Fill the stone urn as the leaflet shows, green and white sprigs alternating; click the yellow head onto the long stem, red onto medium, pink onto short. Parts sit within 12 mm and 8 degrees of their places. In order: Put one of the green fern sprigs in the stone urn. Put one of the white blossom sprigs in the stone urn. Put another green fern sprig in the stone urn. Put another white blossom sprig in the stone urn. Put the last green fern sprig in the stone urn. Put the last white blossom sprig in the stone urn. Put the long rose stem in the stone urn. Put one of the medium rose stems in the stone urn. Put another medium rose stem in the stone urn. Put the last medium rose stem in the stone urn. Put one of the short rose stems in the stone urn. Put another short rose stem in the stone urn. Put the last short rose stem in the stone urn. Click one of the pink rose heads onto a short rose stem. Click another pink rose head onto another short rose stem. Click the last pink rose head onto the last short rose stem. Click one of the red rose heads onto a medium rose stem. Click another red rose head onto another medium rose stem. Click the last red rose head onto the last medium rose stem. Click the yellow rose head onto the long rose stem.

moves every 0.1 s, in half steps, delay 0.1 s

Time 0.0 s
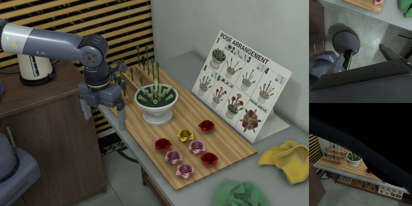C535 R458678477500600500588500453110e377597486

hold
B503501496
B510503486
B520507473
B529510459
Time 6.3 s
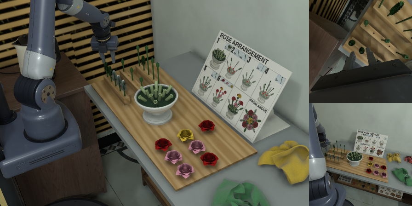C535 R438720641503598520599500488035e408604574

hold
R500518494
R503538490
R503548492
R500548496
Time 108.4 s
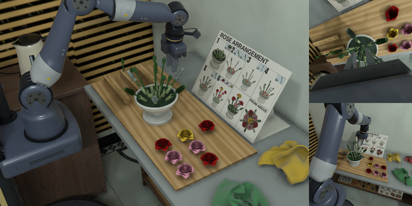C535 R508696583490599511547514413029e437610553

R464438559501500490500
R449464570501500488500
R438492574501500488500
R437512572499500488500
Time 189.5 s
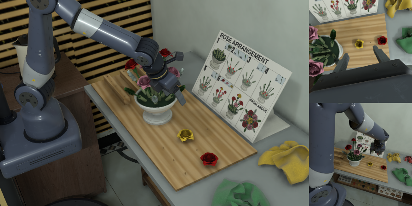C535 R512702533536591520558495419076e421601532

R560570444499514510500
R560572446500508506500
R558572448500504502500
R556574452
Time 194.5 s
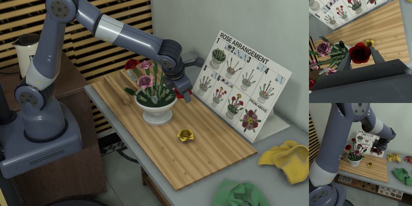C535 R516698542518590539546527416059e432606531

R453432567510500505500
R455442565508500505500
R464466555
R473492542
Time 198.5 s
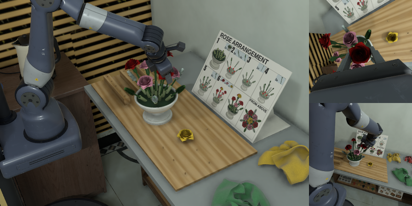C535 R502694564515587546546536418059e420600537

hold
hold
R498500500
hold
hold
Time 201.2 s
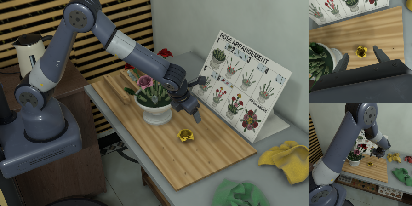C535 R522724540526591533562510422076e444614530

R485550517493496491500
R491536509496498496500
R496524504
R498516502
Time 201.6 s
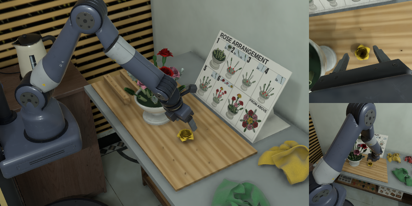C535 R519736544531591528565501424076e448617532

R498510500
R500504500
hold
hold
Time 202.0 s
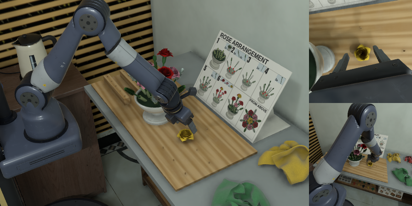C535 R519739544531591528566500425076e450618532

hold
R498516498
R498536496
R498546498
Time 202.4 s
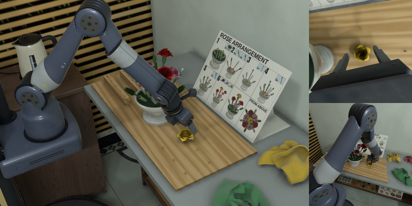C535 R519742544531591528566500425076e451619532

R500544498500500498500
R498536500
R498522500500500500460
R498510500500500500460
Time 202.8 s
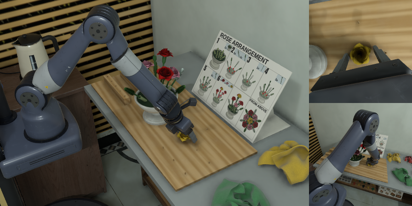C535 R519751543532591528566500425075e456625531

R500504500500500500460
R500500500500500500460
R500500500500500500490
R500500500500500500490
R500500500500500500490
hold
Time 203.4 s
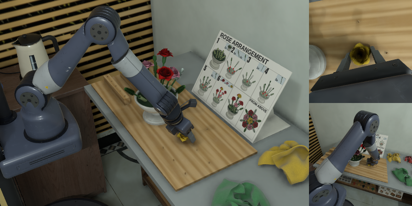C535 R519752543531591528566500425061e457626531

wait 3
R500472498
R502440496
R509416491
R515406487
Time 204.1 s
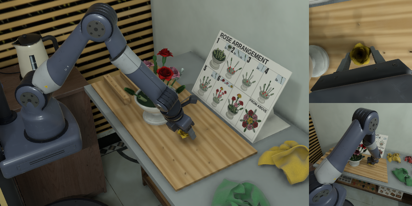C535 R520748543532591528566500425061e453622531

R517398485
R515398487500502500500
R513396493500510500500
R510396499500520500500
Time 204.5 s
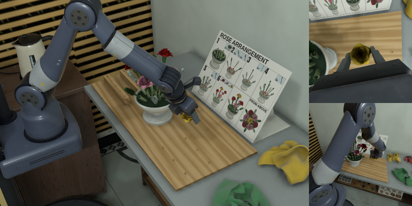C535 R523727541532591528566500425061e443613531

R504396506500528500500
R497396512500532500500
R486402523500534500500
R477406534500534500500
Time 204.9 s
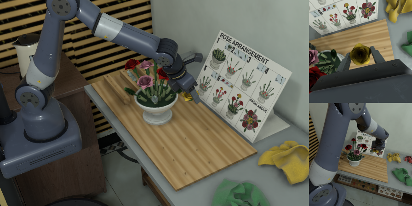C535 R525701542537591521550500413061e430605535

R464418548500532500500
R456432557500526498500
R447444566500516500500
R441454572500508500500
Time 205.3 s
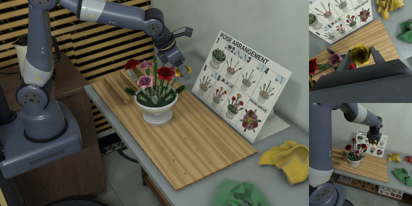C535 R518683552541590511528499404061e415598540

R436464576
R436470576
R438474574502500502500
R441478566
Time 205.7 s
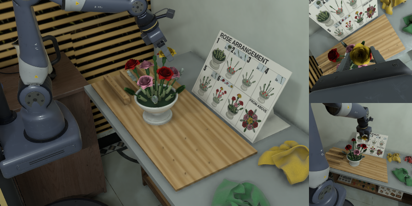C535 R504674568542590509524499403061e401596541

R452488551
R463498535
R481510519
R492514505
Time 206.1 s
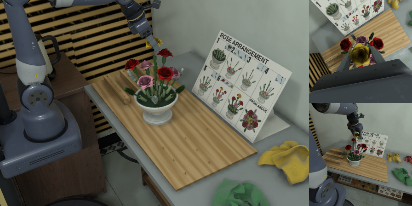C535 R493672580541590510524499403061e395595540

R498516500
R500512500
hold
R500500498
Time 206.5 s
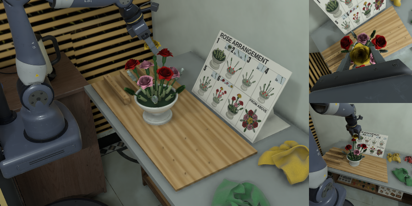C535 R492675581541591510524500403061e395595541

hold
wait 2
R506510502498500502500
R512520507498500506500
R510518507
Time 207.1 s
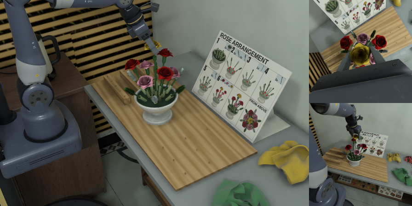C535 R493676581541591510524499403061e396595541

R502510500
R498504498
hold
hold
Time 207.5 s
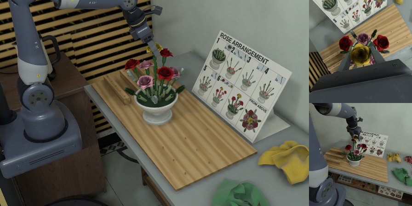C535 R494678582539592509524499403061e399595543

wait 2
R500502500
R500504500
R500508498
R500510498
R500510498
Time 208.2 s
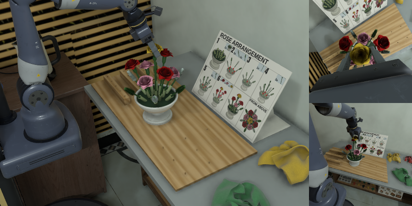C535 R494679582539592509525499403061e399596543

R500510500
R498510498
R498510498
R498512498
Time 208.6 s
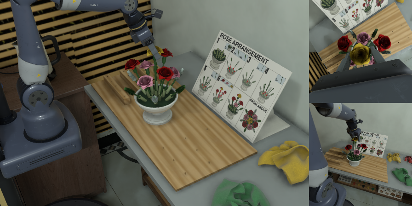C535 R494682582539592509524499403061e400596543

R500518500
R498522500
R500500498
R500498498
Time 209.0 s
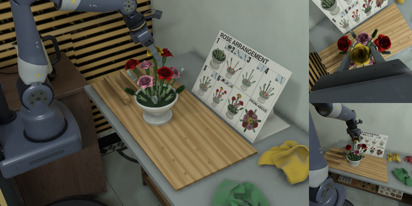C535 R494682582540591509524499403061e400595543

hold
hold
hold
hold
R498498500500500500510
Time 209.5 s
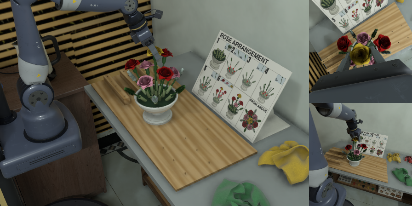C535 R494682582539592509524499403061e400596543

R498496500500500500507
hold
hold
hold
R500500498
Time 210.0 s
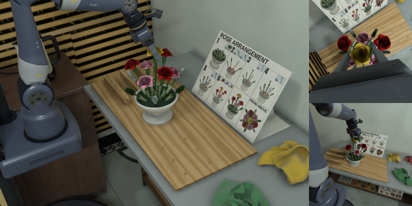C535 R494682582539592509524499403071e400596543

hold
hold
hold
R500474500500500500508
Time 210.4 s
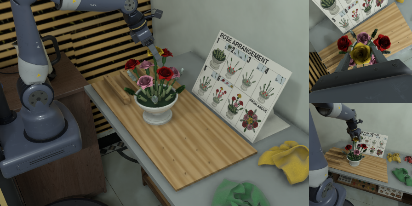C535 R494682582539592509524499403068e400596543

R498448498
R490434493
R479436488
R456448475
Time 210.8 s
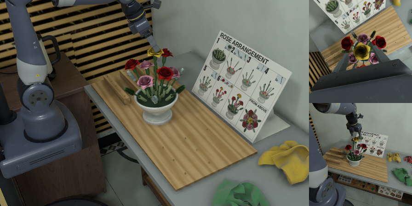C535 R493673582539592509524499403076e397595541

R433466461
R425478456
R429484461
R444490468
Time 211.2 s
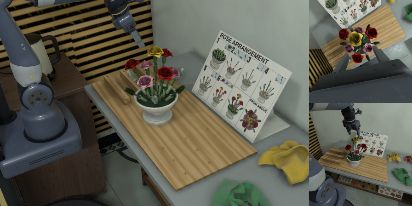C535 R479663573539591509525499403076e382595535

R462496477
R475502484
R485508491
R492510493
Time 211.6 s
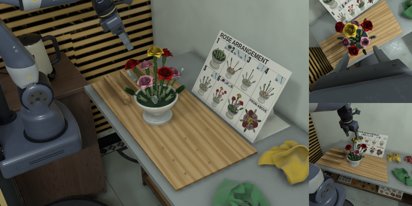C535 R471663569539592509525499403076e371597530

R498508498
hold
hold
R500500498
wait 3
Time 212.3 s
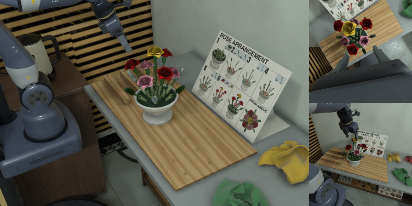C535 R470664568539592509525499403076e370597530

hold
hold
R502500500
hold
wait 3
